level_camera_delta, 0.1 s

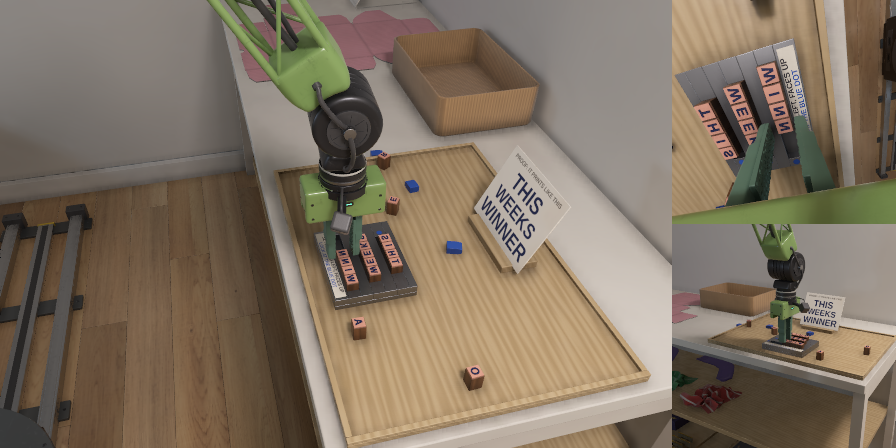R 6 610 642, 0 100 0, -97 0 -22, 25. Camera 651, 0 65 76, 100 1 0

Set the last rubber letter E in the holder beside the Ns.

R507489511500505500505
